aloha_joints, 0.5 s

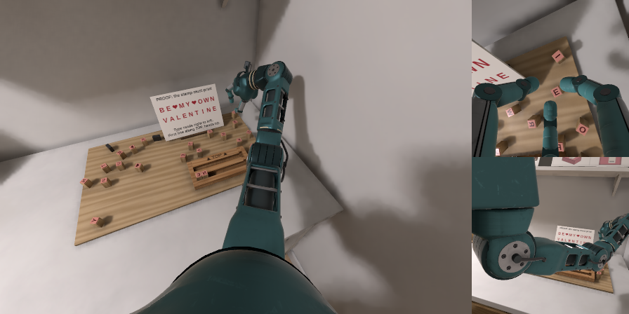R joints 7 66 56 57 -84 116, 749 59 123, 37 31 -88, -31 -85 -43, 31, tips 0 -25 152, 20 12 153, -20 12 152. Torso joints 435. Base. Camera 107 7 546, 64 6 -76, 9 -100 0
[0.128, 1.154, 0.986, 1.002, -1.464, 2.019, 0.21, 0.000, -0.025, 0.152, 0.020, 0.012, 0.153, -0.020, 0.012, 0.152, 0.435, 0.000, 0.000, 0.000]

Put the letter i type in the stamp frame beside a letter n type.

[0.093, 1.119, 0.786, 1.037, -1.051, 2.013, 0.21, 0.000, -0.025, 0.152, 0.021, 0.012, 0.153, -0.020, 0.012, 0.152, 0.435, 0.000, 0.000, 0.000]
